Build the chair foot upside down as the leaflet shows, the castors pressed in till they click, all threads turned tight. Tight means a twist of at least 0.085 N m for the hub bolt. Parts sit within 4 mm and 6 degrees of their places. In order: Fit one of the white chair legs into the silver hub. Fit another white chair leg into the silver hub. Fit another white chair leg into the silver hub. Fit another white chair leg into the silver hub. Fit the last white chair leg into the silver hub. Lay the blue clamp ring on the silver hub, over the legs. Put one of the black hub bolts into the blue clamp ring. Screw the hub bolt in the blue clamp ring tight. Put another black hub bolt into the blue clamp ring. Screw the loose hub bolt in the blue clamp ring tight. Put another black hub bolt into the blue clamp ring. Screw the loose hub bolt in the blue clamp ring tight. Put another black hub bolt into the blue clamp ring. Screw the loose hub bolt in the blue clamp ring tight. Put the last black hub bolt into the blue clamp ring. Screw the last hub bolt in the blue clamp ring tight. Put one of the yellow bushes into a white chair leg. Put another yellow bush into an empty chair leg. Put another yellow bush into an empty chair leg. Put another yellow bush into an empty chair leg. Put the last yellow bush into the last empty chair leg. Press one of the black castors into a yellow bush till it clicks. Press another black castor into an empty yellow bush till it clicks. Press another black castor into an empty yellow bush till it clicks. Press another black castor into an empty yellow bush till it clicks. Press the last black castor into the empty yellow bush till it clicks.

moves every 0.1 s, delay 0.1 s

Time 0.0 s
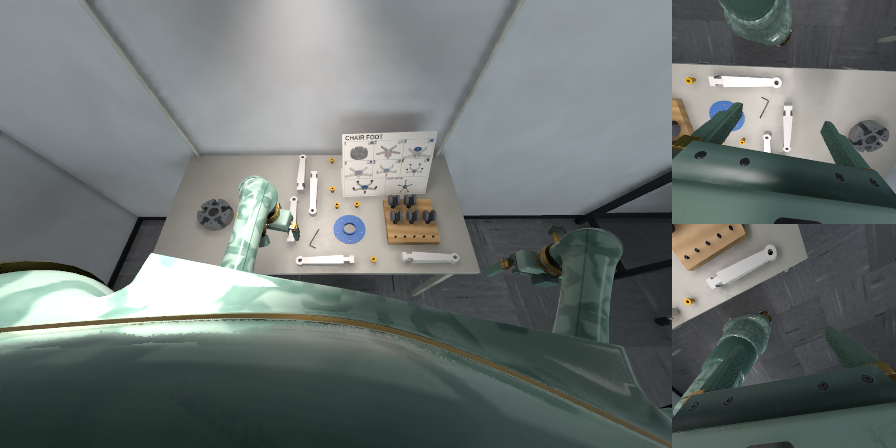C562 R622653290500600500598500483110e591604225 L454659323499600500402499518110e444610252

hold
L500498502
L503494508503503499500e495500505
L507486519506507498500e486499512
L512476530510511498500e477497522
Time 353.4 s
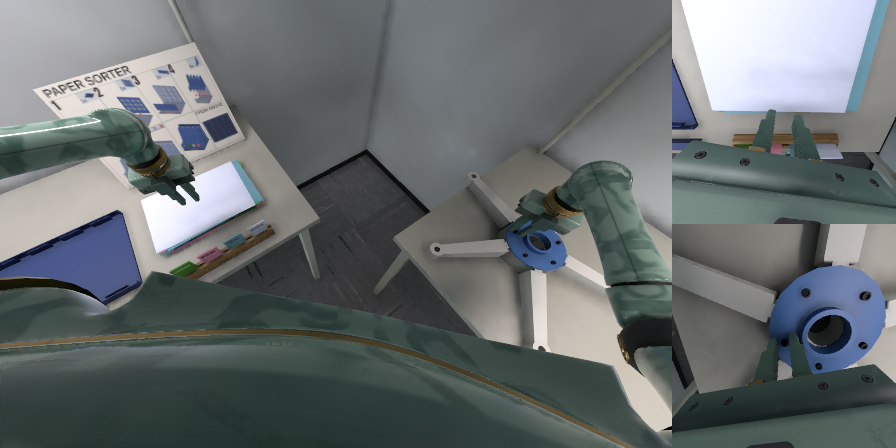C562 R625638319500600500593500462016e614584247 L402623331499600500593501537024e369540274

R500500499500440500500
R500499499500439500500
R500499500500439500500
R500500500500439500500
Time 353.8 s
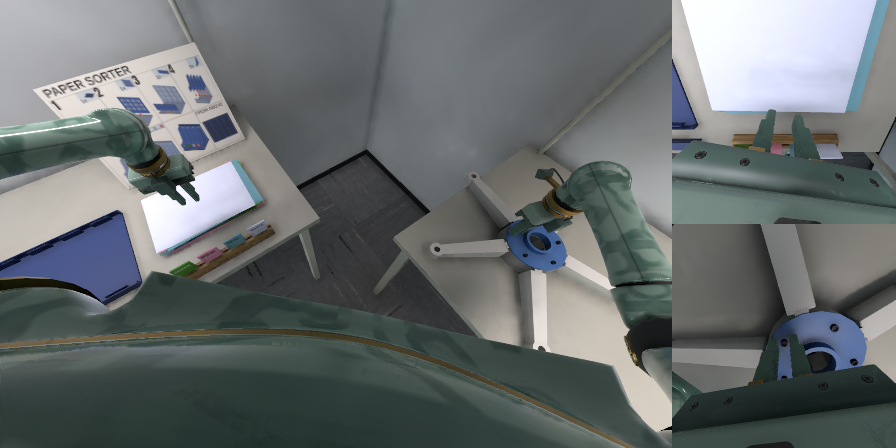C562 R625638319500600500593500537016e615583247 L402623331499600500593501537024e369540274

R500500500500439500500e500499500
R500500499500439500500
R500500499500439500500
R500499500500438500500
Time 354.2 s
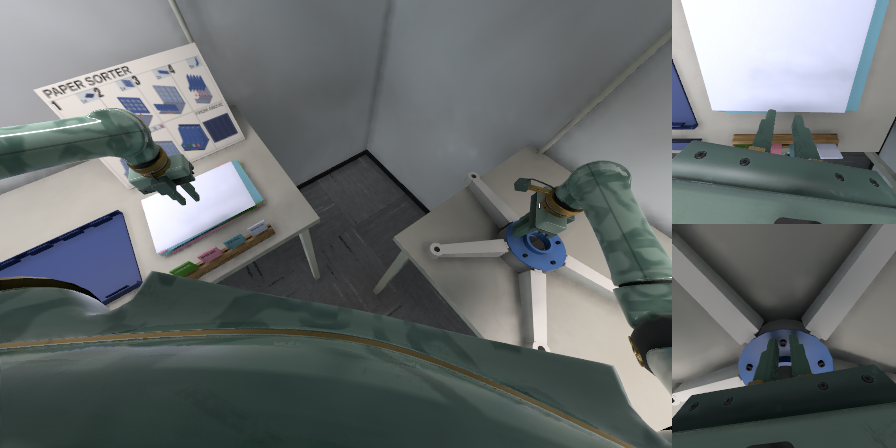C562 R625638319500600500519500598016e616581247 L402623331499600500593501537024e369540274

R500499500500439500500
R500500499500439500500
R500500500500438500500e501500499
R500499500500439501500
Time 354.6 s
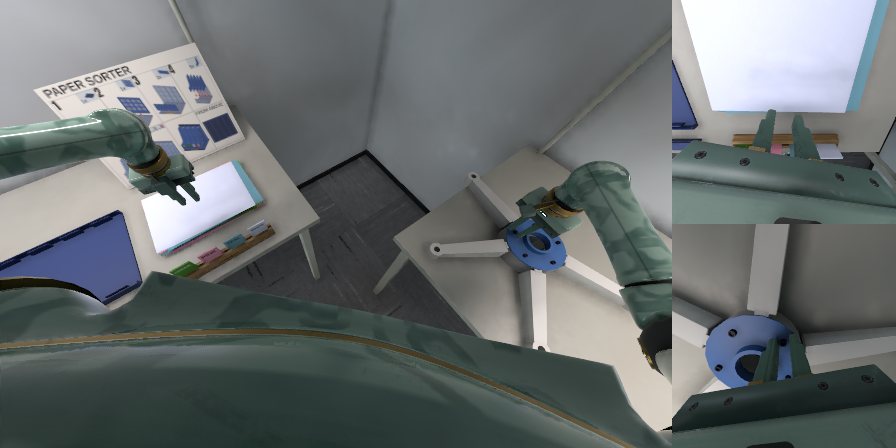C562 R625638319501600500436501577016e617580247 L402623331499600500593501537024e369540274

R500499500500439501500
R500499500500439500500
R500500499500439500500
R500500499500452500500
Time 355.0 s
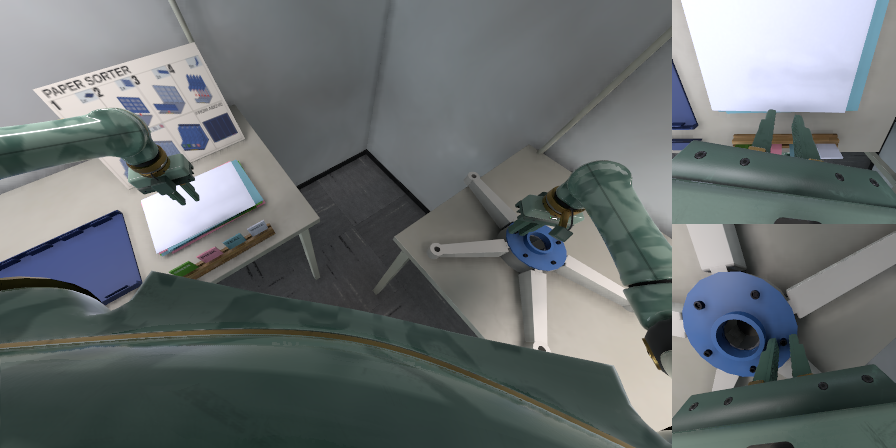C562 R625638319500600500401500510016e618579247 L402623331499600500593501537024e369539274

R500500500500475500500
hold
hold
hold
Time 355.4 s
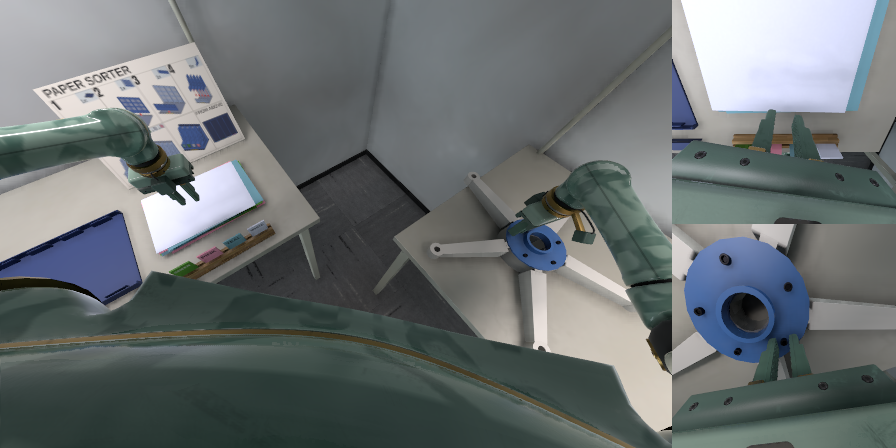C562 R625638319501600500406501467016e618579247 L402623331499600500593501537024e369539274

R500499499500500501484
hold
hold
hold
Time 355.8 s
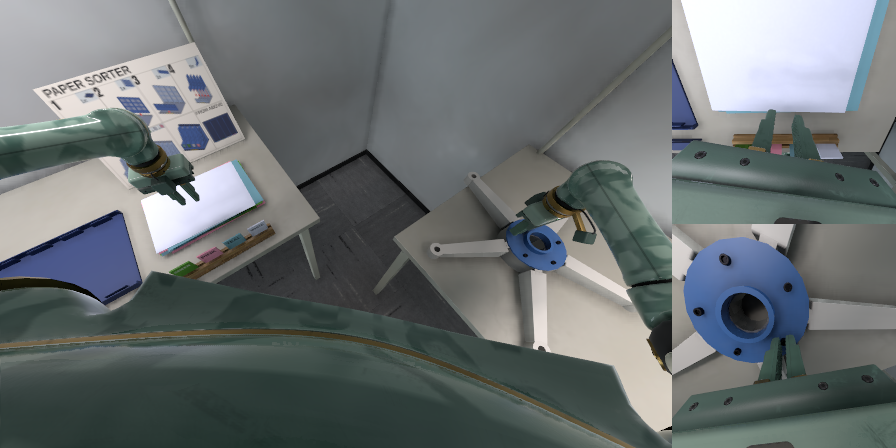C562 R625638319500600500406500467008e618579247 L402623331499600500593501537024e369539274

R500500500500513500500
R500500500500537499500e496504500
R500500500500555499500
R500500500500561500500
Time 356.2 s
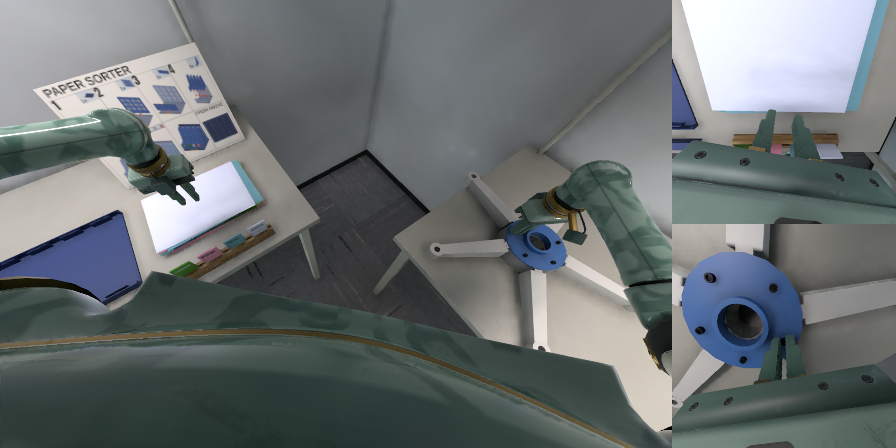C562 R625638319500600500401500511008e617580247 L402623331499600500593501537024e369540274

R500500500500561500500
R500500500500560499500
R499500500500561499500
R499500500500560500500e496504500
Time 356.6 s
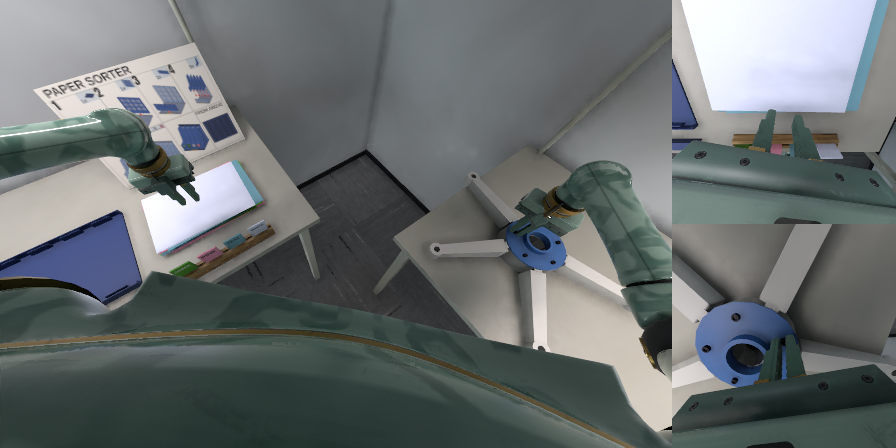C562 R625638319500600500446501584008e617580247 L402623331499600500593501537024e369540274

R499500500500561500500
R499500500500562500500
R499500500500561500500
R499500501500561500500
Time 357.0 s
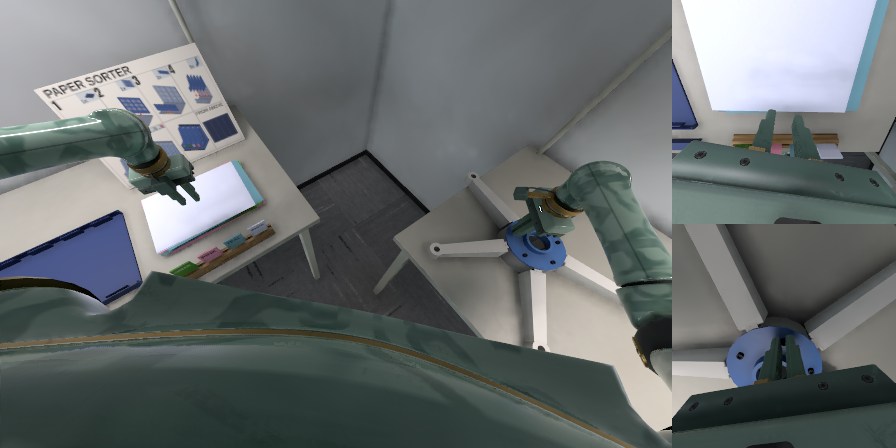C562 R625638319500600500520500598008e616581247 L402623331499600500593501537024e369540274

R499500501501560500500e496505501
R499500501501561500500
R499500501501560500500
R499500501500561500500
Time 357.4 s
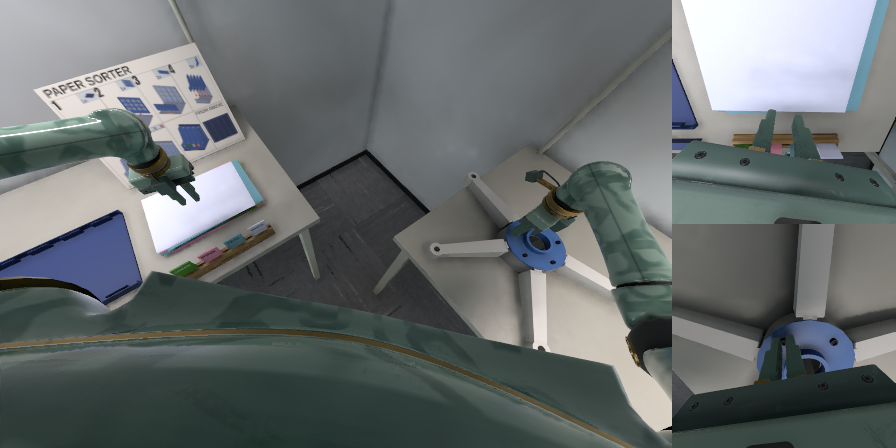C562 R625638318500600500593500537008e615583247 L402623331499600500593501537024e369540274

R499500502500561500500
R500500502501562500500
R500500502501561500500e494506501
R500500502501560500500
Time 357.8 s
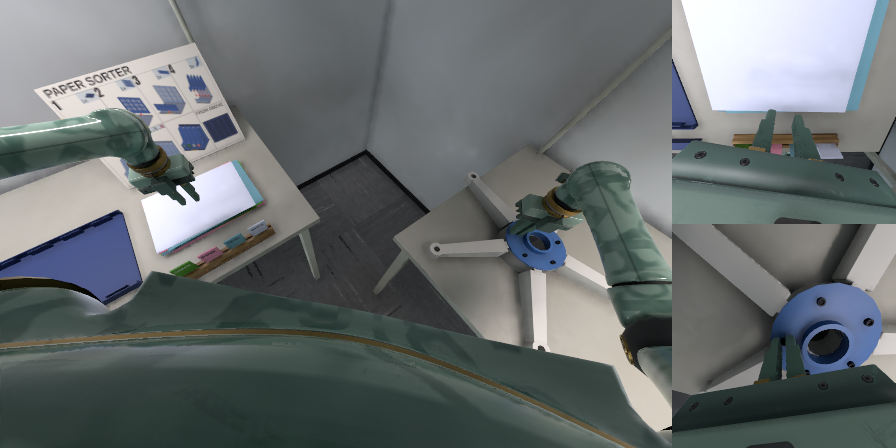C562 R625638319500600499587500451008e613584248 L402623331499600500593501537024e369540274

R500500502501561499500
R500500502501561499500
R501500501501561500500
R501500501501561500500
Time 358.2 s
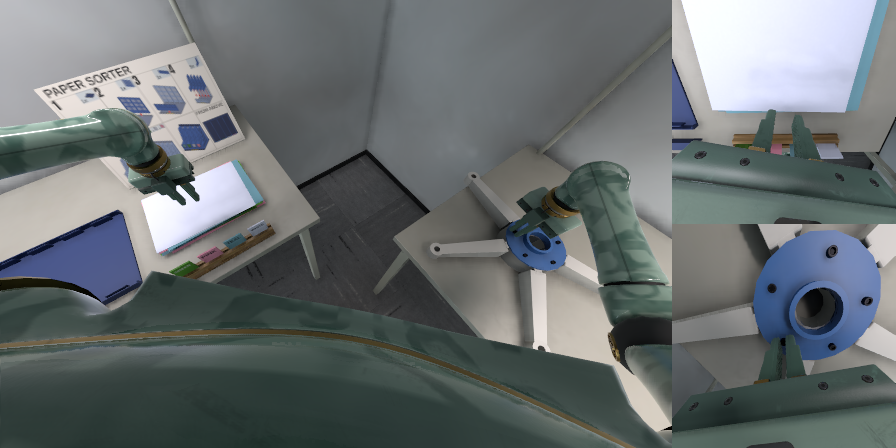C562 R625638319500600500518500402008e612586248 L402623331499600500593501537024e369540274

R501500501500561500500e492506502
R501500501500561499500
R501500501500548499500
R501499501501525499500
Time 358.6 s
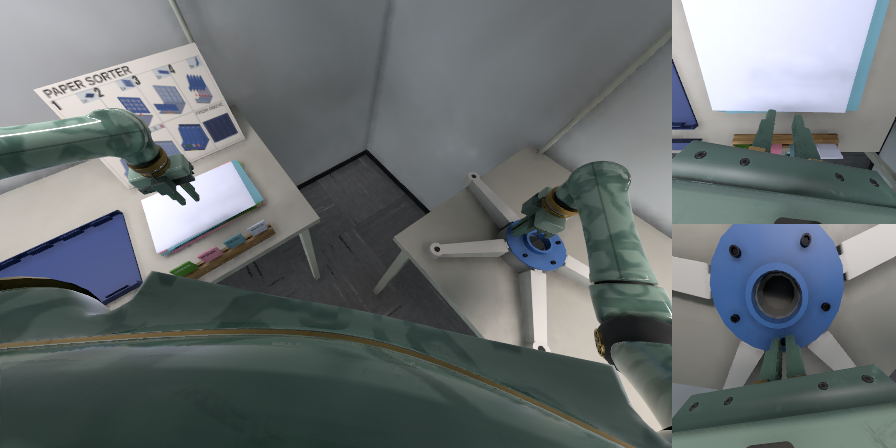C562 R625638319500600499440499420008e609588249 L402623331499600500593501537024e369540274

R500499501501507500510
R500499501500501500508
R500500500
hold
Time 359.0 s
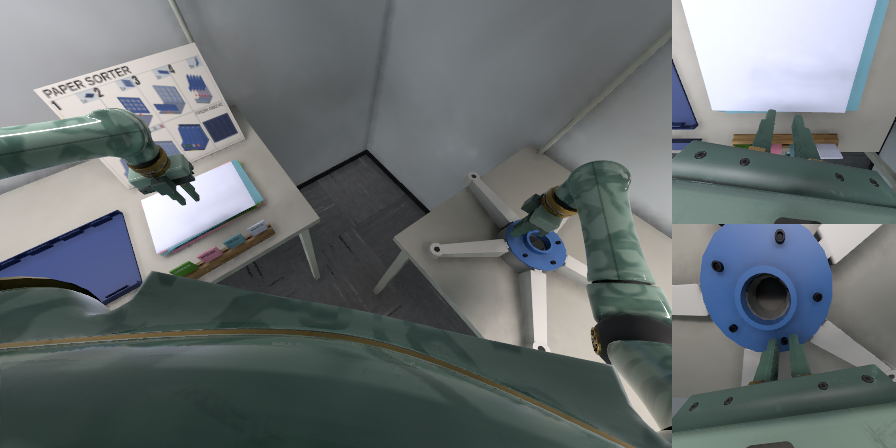C562 R625638319500600499435499424016e608588249 L402623331499600500593501537024e369540274

R500500499501486500500
R501499500501462500500
R501499500500445500500
R500500500500439500500
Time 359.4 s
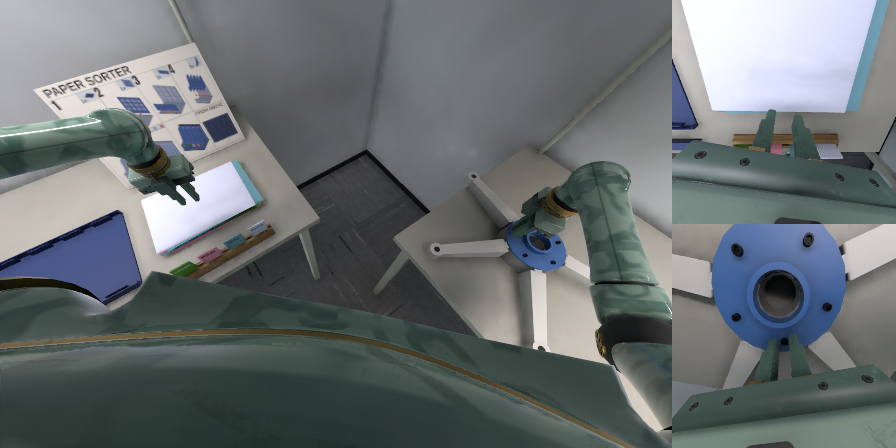C562 R625638319500600500465500406016e609588248 L402623331499600500593501537024e369540274

R499500499500439500500
R500499499500439500500
R500499500500439500500
R500500500500439500500
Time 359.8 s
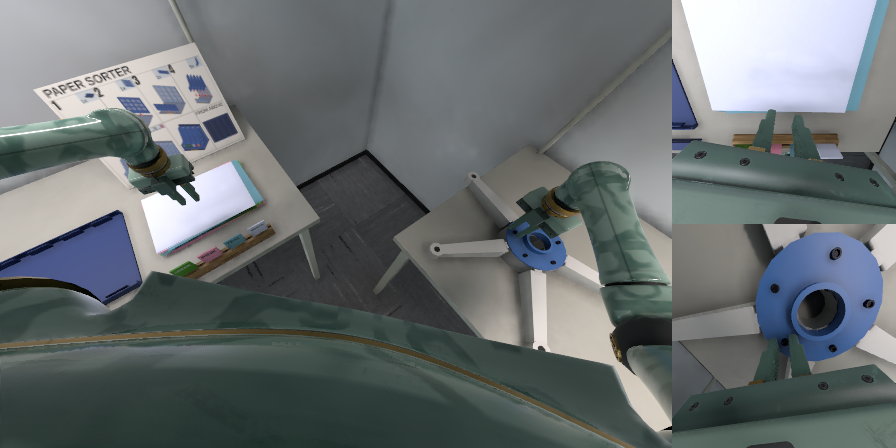C562 R625638319500600500551500414016e612585248 L402623331499600500593501537024e369540274

R500500499500439500500e502498500
R500500499500438500500
R500500499500439500500
R500500500499439500500
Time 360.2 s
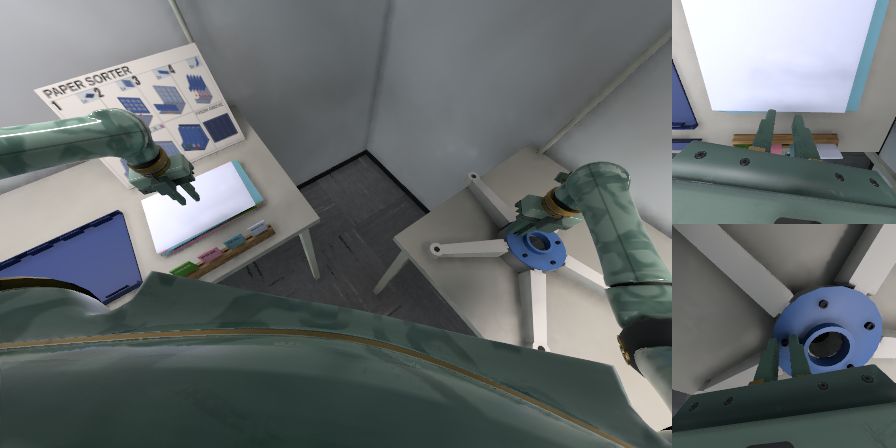C562 R625639319500600500599500486016e614584247 L402623331499600500593501537024e369540274

R500499500499440500500
R500499500500438500500
R500499500500439500500e502499499
R500500499500438500500
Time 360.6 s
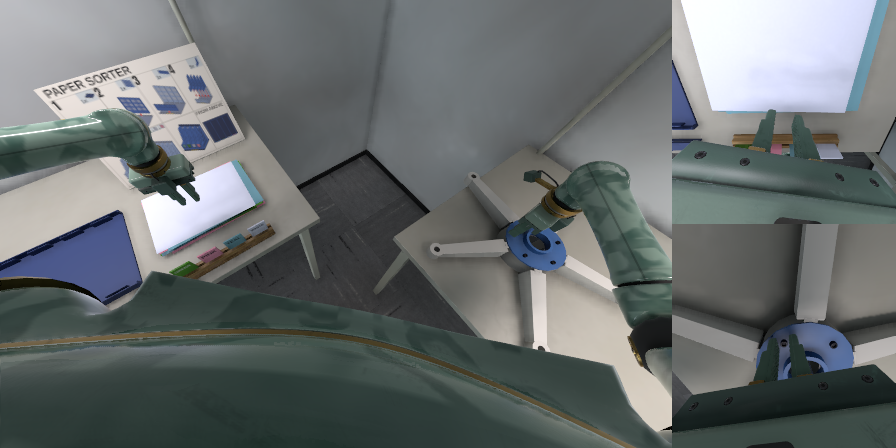C562 R625638319500600500574500568016e615582247 L402623331499600500593501537024e369540274

R500500500500439501500
R501499500500439500500
R500499499500440500500
R500500499500438500500
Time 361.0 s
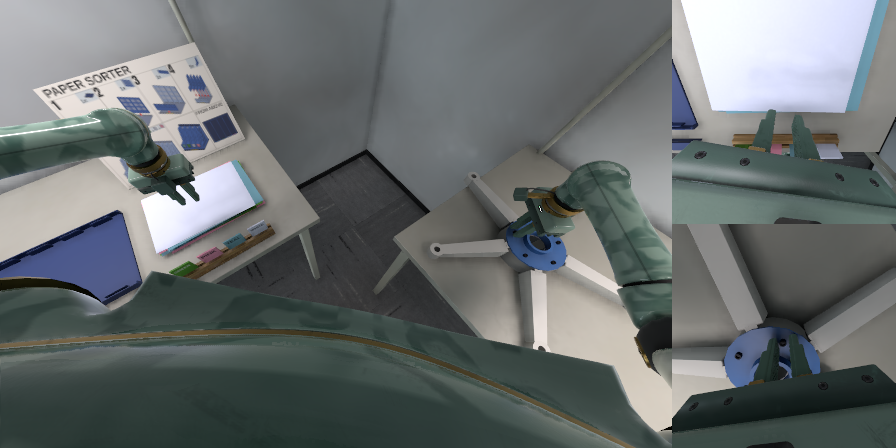C562 R625638319501600500483501599016e617581247 L402623331499600500593501537024e369540274

R500500500500439501500e500500500
R500500500500438500500
R500500500500439500500
R500499500500438500500
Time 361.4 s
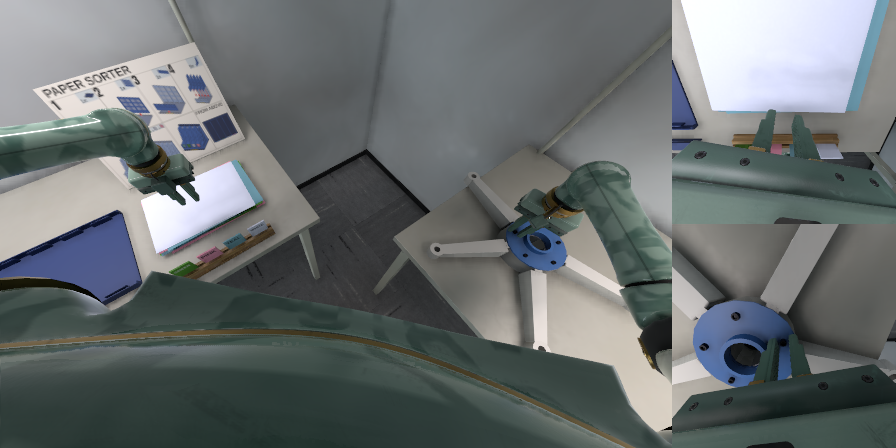C562 R625638319501600500419501558016e617580247 L402623331499600500593501537024e369540274

R500499499500452501500
R500499499500476500500
hold
R500500500
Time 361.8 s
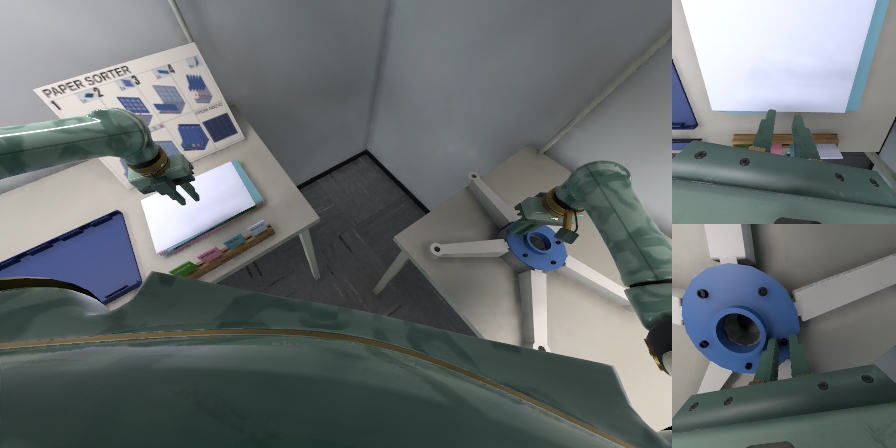C562 R625638319501600500400501507016e618579247 L402623331499600500593501537024e369539274

hold
R500500500501500501484
hold
R500500500500500500500
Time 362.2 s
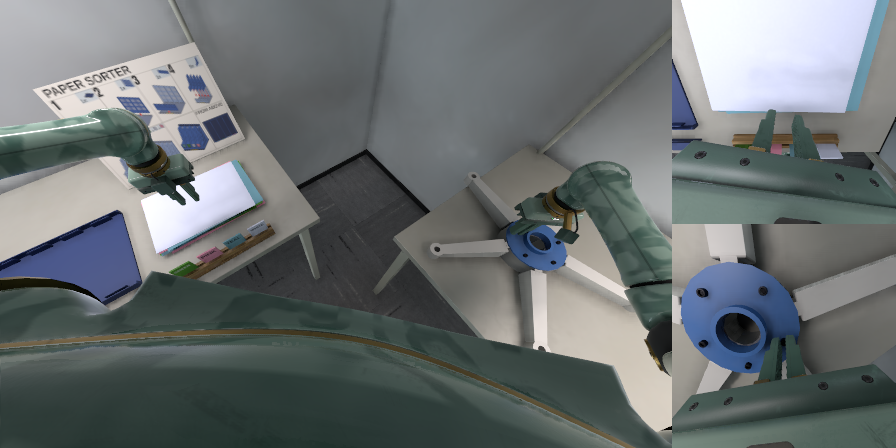C562 R625638319500600500400500507008e618579247 L402623331499600500593501537024e369539274

hold
R500500500500513500500
R500500500500534500500
R500500500500549500500e497503500
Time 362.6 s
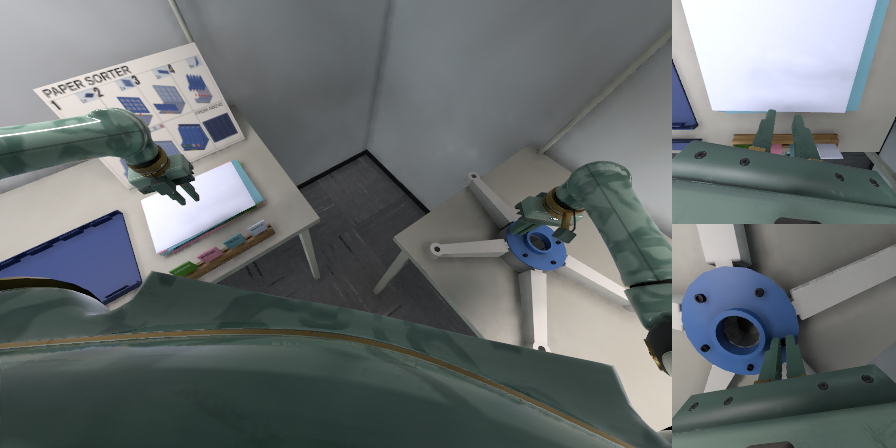C562 R625638319500600500404500529008e618579247 L402623331499600500593501537024e369539274

R500500500500554500500
R499500500500556500500
R499500500500556500500
R499500500500556500500
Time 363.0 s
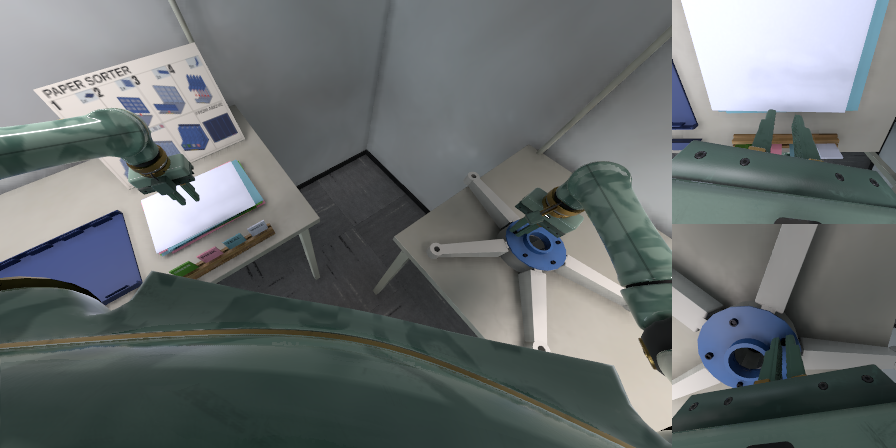C562 R625638319500600500454500589008e617580247 L402623331499600500593501537024e369540274

R499500500500555500500e496504500
R499500500500555500500
R499500500500556500500
R499500501500555500500
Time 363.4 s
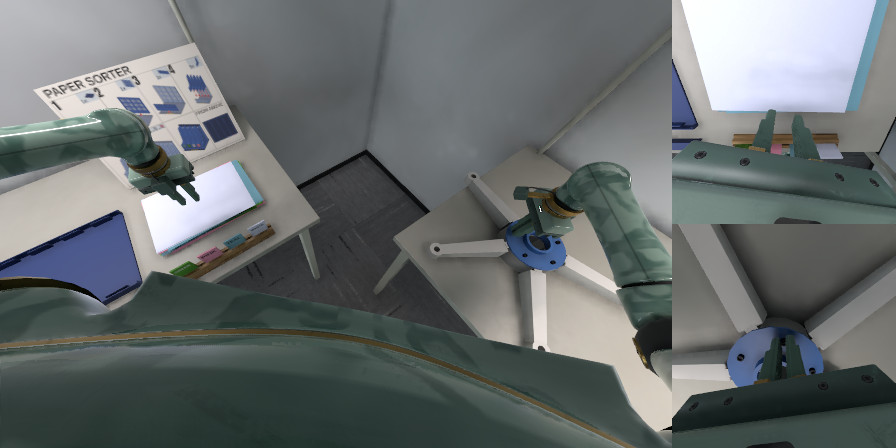C562 R625638319500600500522500598008e616581247 L402623331499600500593501537024e369540274

R499500501500556500500
R499500501500555500500e496504501
R499499501500555500500
R499499501500555500500
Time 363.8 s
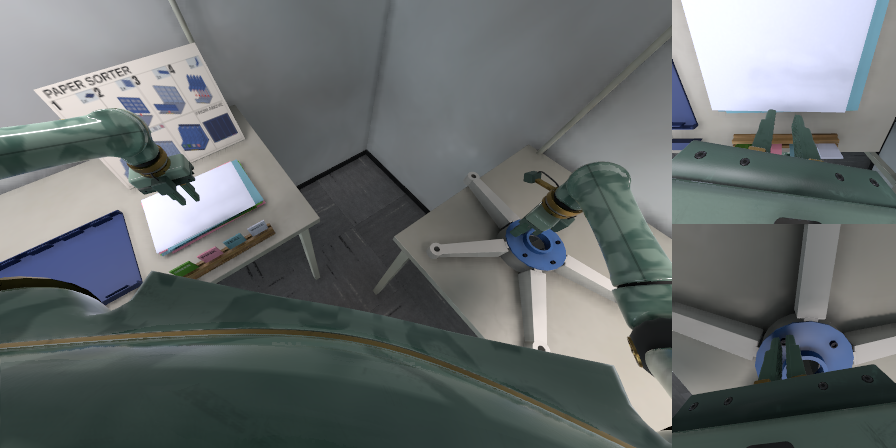C562 R625638318500600499590500543008e615583247 L402623331499600500593501537024e369540274

R499499502501556500500
R500499502501555500500
R500499502501556500500e495505501
R500499502501555500500
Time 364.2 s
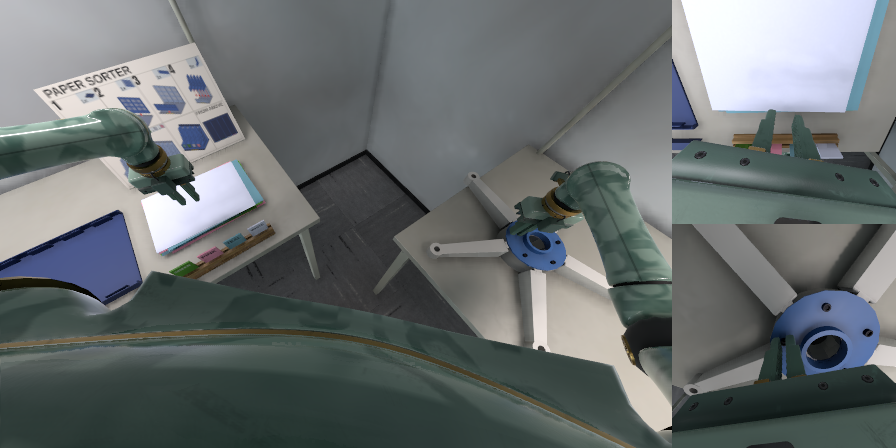C562 R625638319500600499593500464008e614584248 L402623331499600500593501537024e369540274

R500499502501555499500
R500499502501544499500
R500499501501524500500
hold
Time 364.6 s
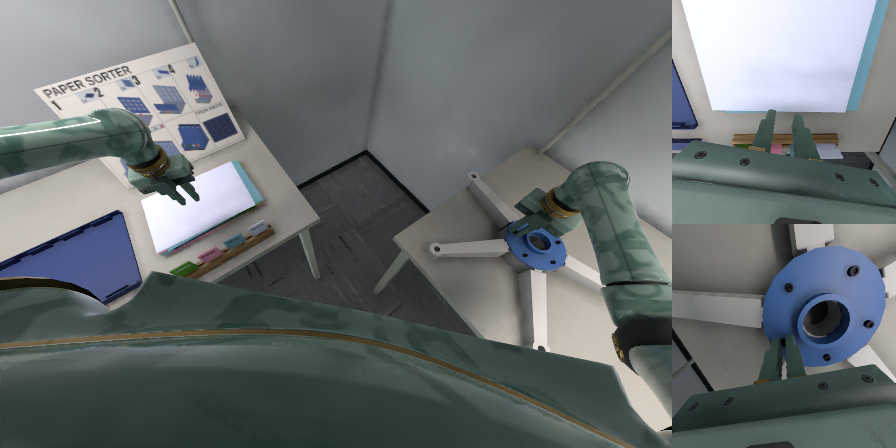C562 R625638319500600499558499418008e613585248 L402623331499600500593501537024e369540274

hold
R500499501501519500500
R500499501500536500500
R500499501500529500500
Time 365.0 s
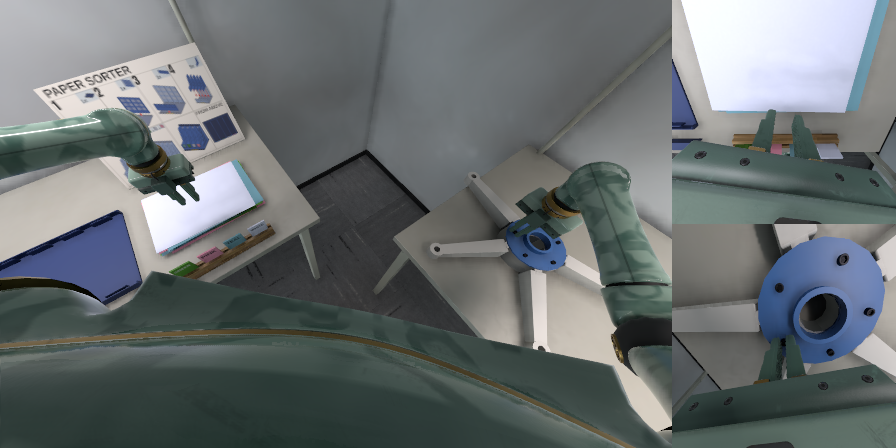C562 R625638319500600500535500407008e612585248 L402623331499600500593501537024e369540274

hold
hold
hold
R500499501501501500516
hold
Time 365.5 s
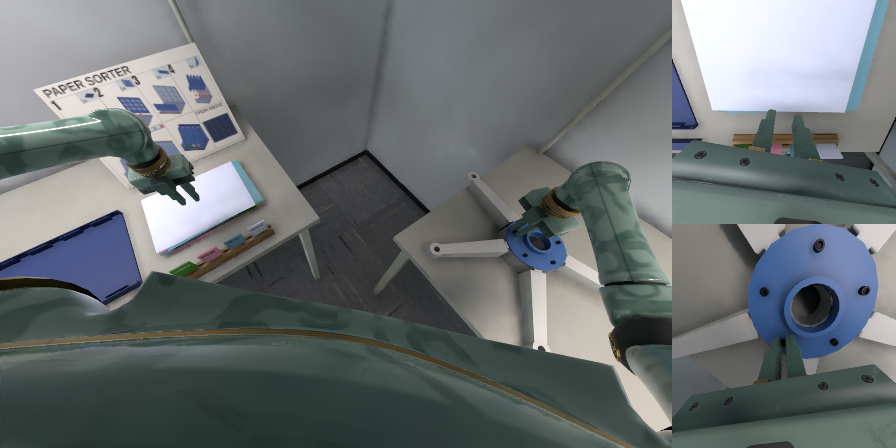C562 R625638319500600500526500403008e612585248 L402623331499600500593501537024e369540274

R500499500500500500500
hold
hold
R500500500
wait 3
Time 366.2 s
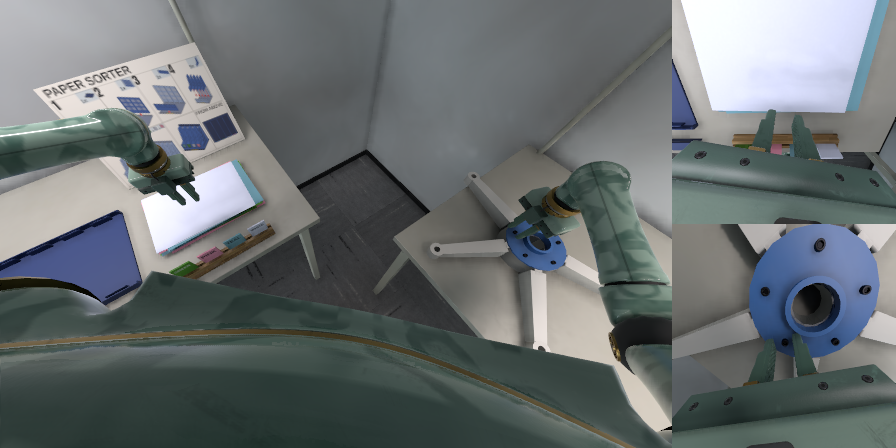C562 R625638319500600500526500403024e612585248 L402623331499600500593501537024e369540274

R500492499
R500484499
R500482500e502497501
R500486500
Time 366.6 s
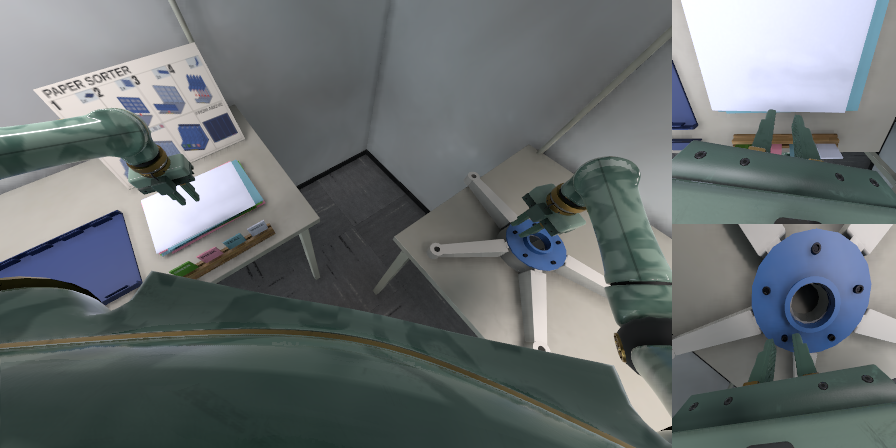C562 R625633319500600500526500403024e613584248 L402623331499600500593501537024e369540274

R500492500
hold
R500499499
hold
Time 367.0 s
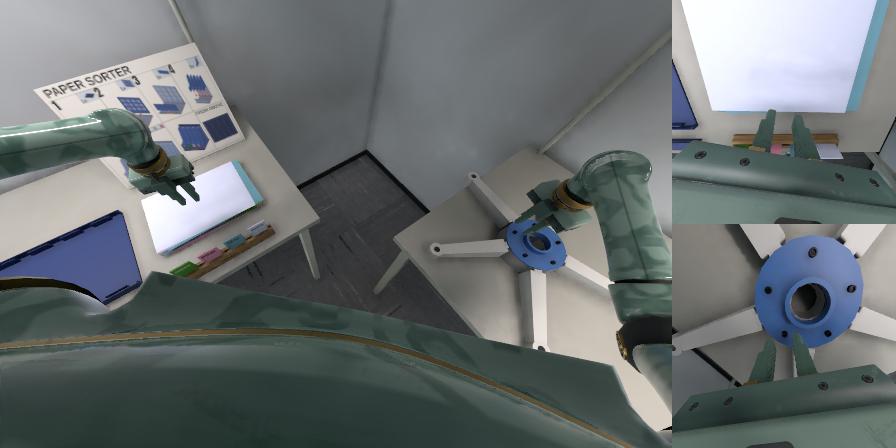C562 R625632319500600500526500403024e613584248 L402623331499600500593501537024e369540274

hold
hold
B498496494
B496489483
B493481471
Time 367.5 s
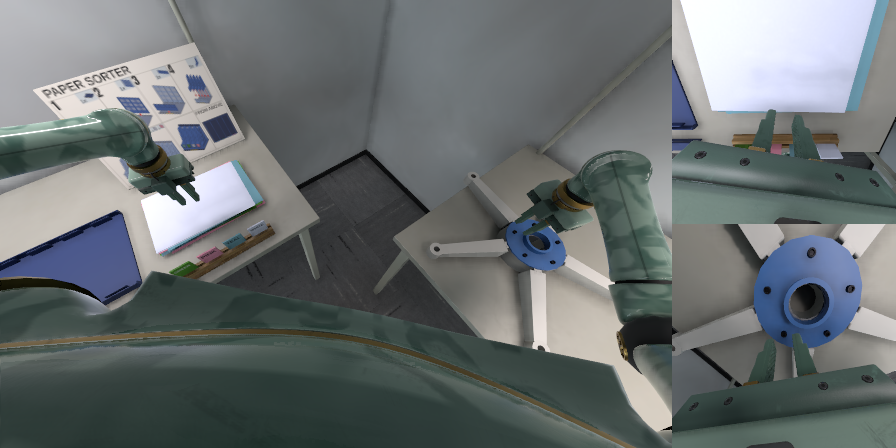C562 R625631319500600500526500403024e614584247 L402623331499600500593500537024e370540273

B490474459
B487468448
B484462440
B482457433
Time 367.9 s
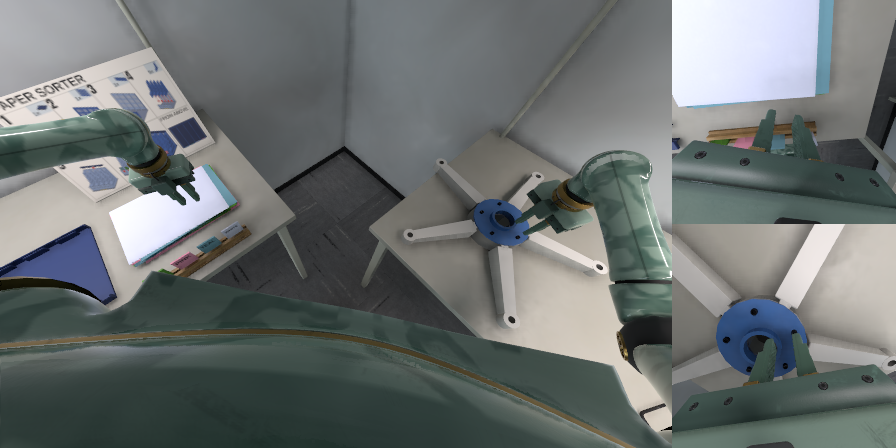C562 R625631319500600500526500403024e613584247 L402623331499600500593501537024e369540274

R501500499 B481455428
B480453425
B479452423
B479453425
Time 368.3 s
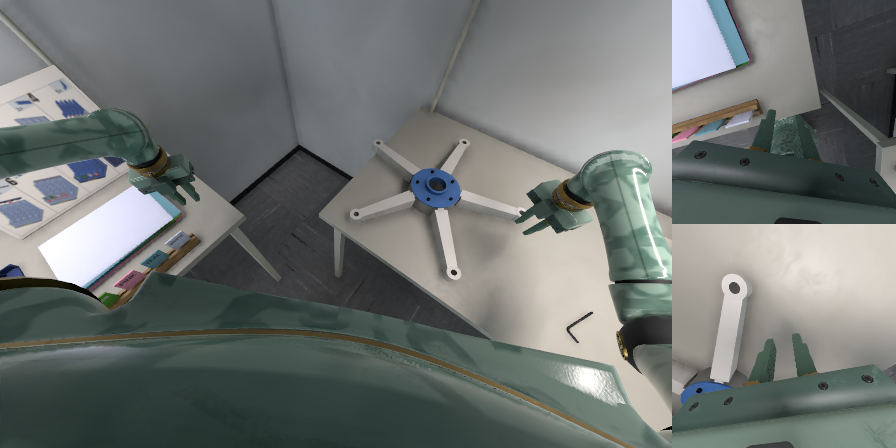C562 R625632319500600500526500403024e613584247 L402623331499600500593501537024e369540273

B481456430
B483459435
B485464443
B488469452
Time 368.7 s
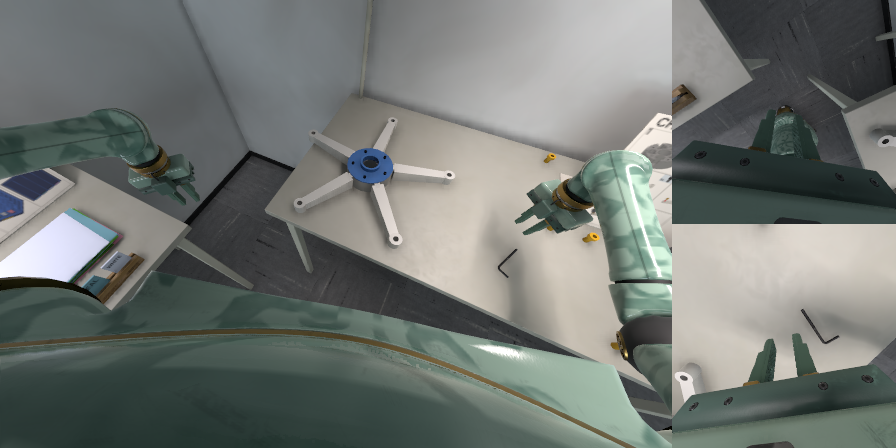C562 R625632319500600500526500403024e615584245 L402623331499600500593501537024e371540275

B491477464
B494485476
B497492488
B501496494
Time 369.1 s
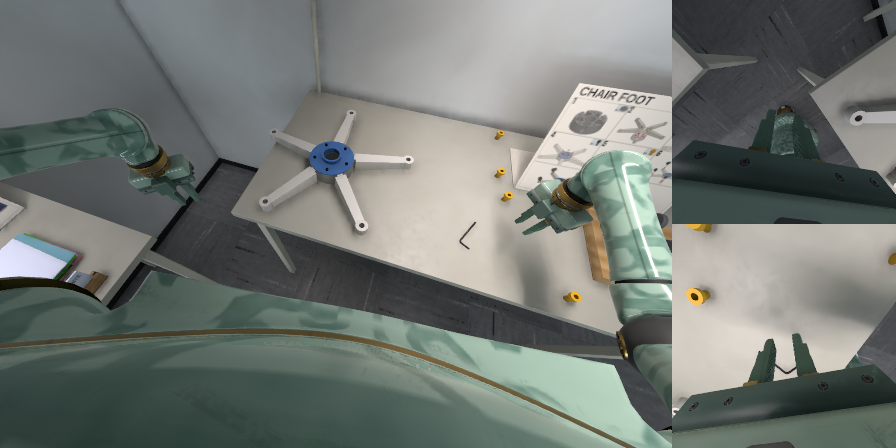C562 R625632319500600500526500403024e613584248 L402623331499600500593501537024e369540274

B505496492
B509492486
B512488479
B515484472
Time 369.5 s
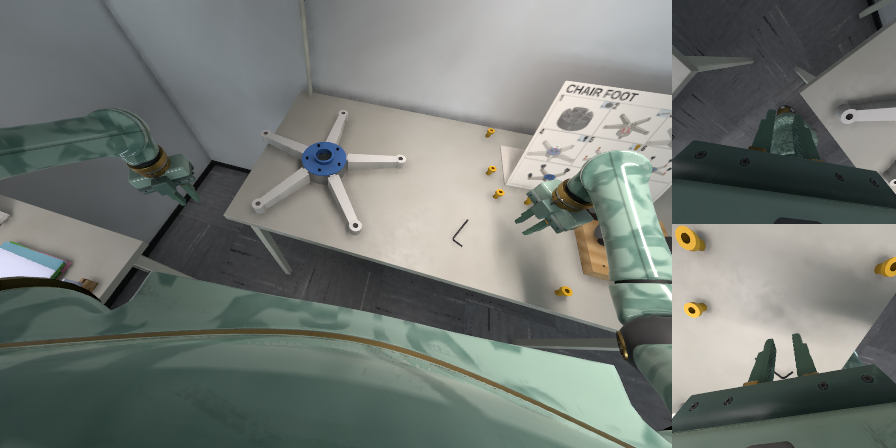C562 R625631319500600500526500403024e614584248 L402623331499600500593500537024e370540274

B519480466
B522477461
B524474456
B527472452
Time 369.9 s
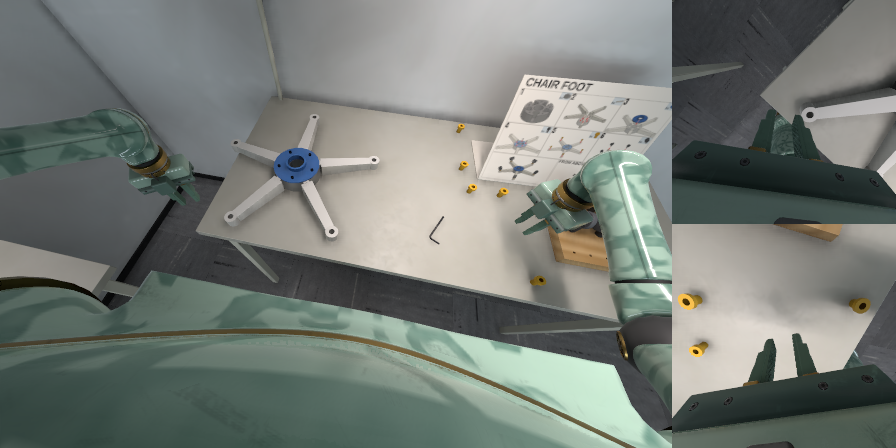C562 R625631319500600500526500403024e616584247 L402623331499600500593501537024e372540277

B529469448
B529468446
B530466443
B531465442
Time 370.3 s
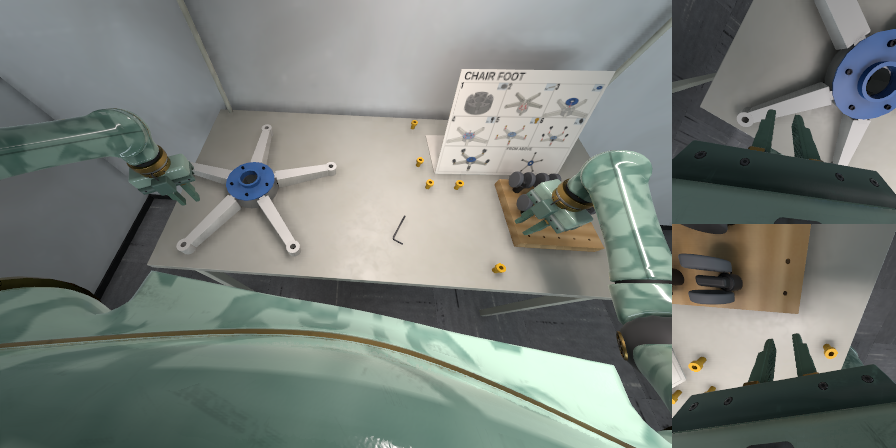C562 R625631319500600500526500403024e614584247 L402623331499600500593501537024e369540273

B532466443
B531467444
B530468446
B528469449
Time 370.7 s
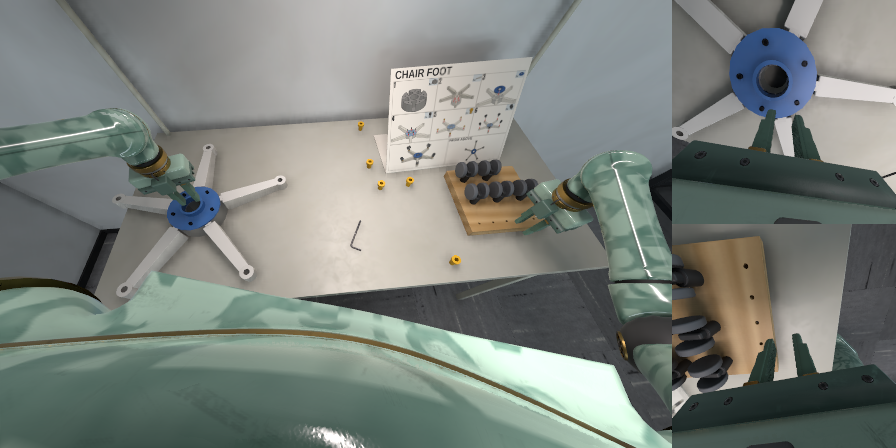C562 R625632319500600500526500403024e613584247 L402623331499600500593501537024e369540273

B526472453
B524474456
B521478462
B518481467
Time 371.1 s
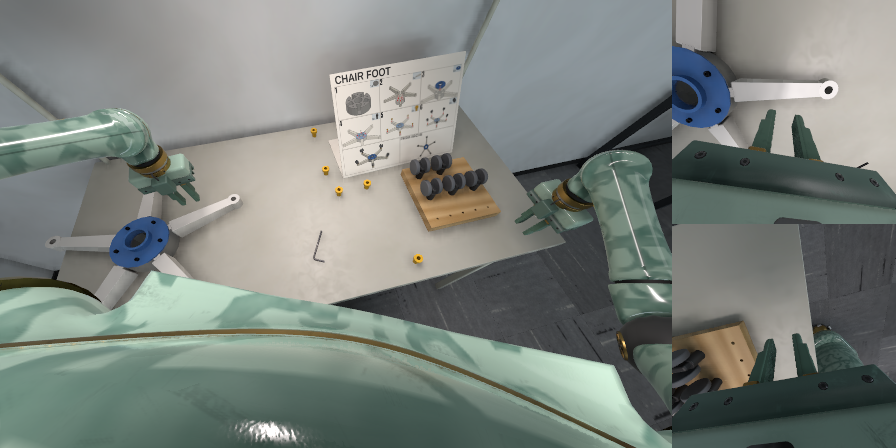C562 R625632319500600500526500403024e615584247 L402623331499600500593501537024e370540276

B515484473
B511488480
B507492487
hold
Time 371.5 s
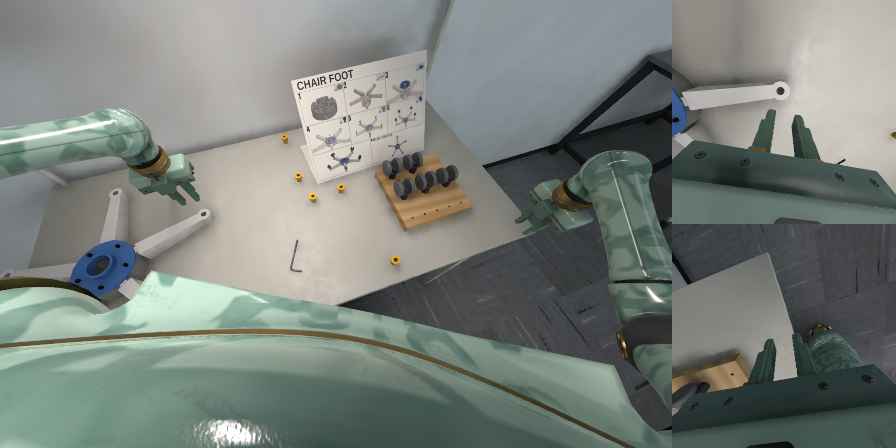C562 R625632319500600500526500403024e613584247 L402623331499600500593501537024e368540274

hold
hold
hold
hold
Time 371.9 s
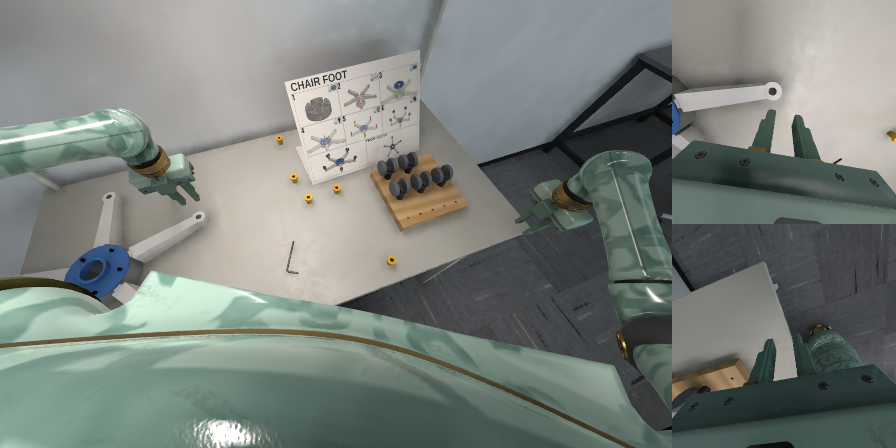C562 R625631319500600500526500403024e614584248 L402623331499600500593501537024e369540274

L512501501500503500516
L526504502500506500500
L542507504500509500500
L553508505500511500500
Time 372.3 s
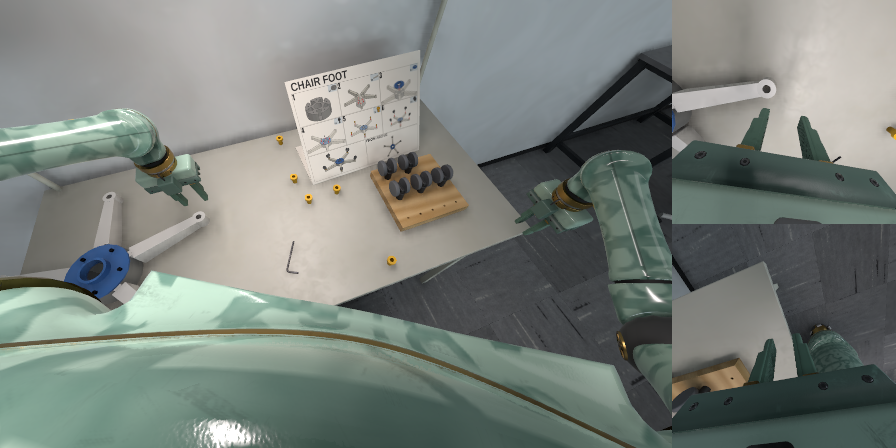C562 R625631319500600500526500403024e614584248 L409624332499600500595501532040e372543279

L559509505500513500500
L560510505500513500500
L562510505500514500500
L561509506500514499500e537516535
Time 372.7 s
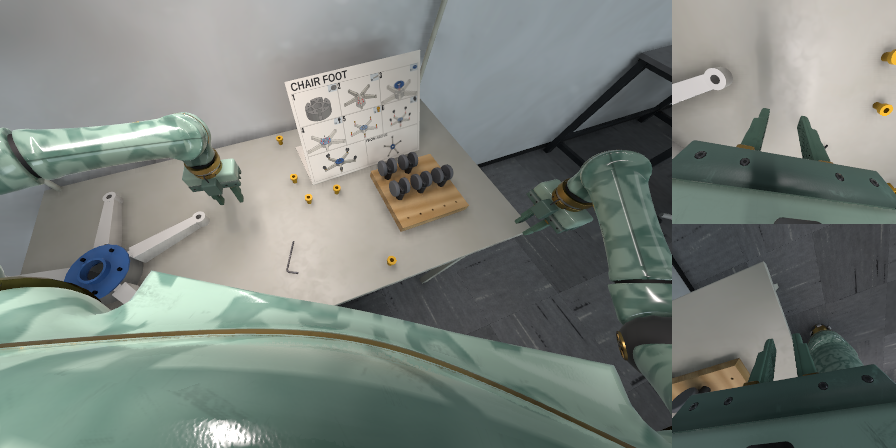C562 R625631319500600500526500403024e613584248 L431628334499600500599501516040e380549290

L562509506500514499500
L561510506500513499500
L558509505500512500500
L552508504501511500500
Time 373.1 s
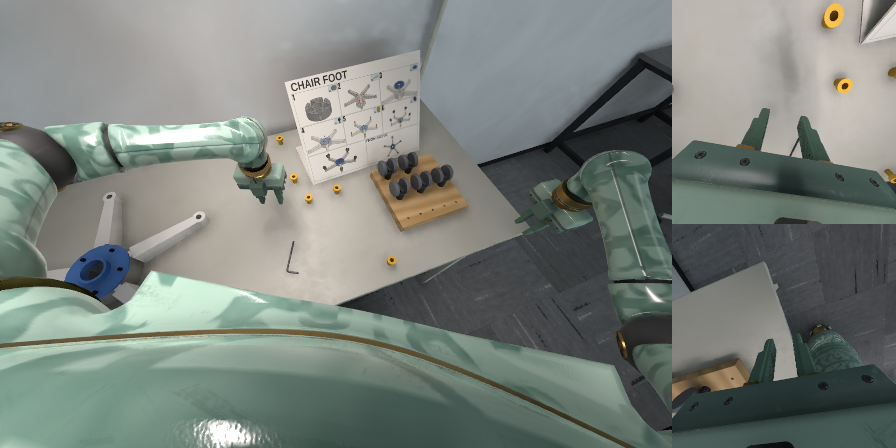C562 R625632319500600500526500403024e613584248 L459633338500600499600500494040e401558307

L541506503501509499500
L527504502500506499500
L514501501500503499500
L504500500
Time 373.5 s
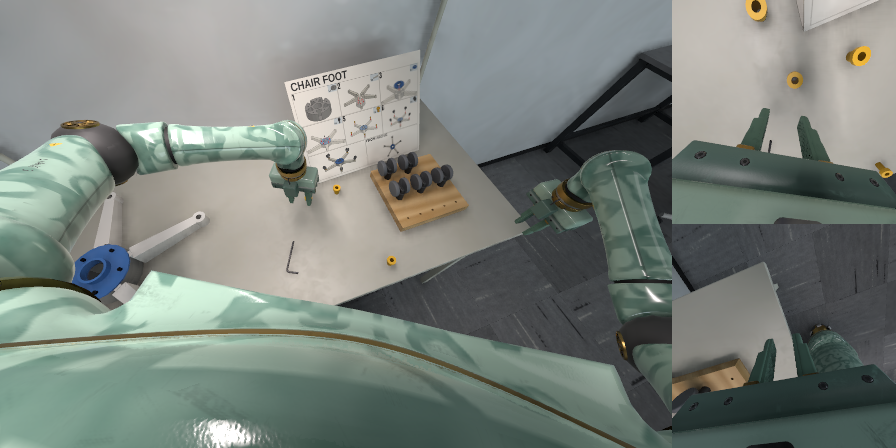C562 R625632319500600500526500403024e613584248 L474635339500600499599500483040e411561311

hold
hold
hold
hold
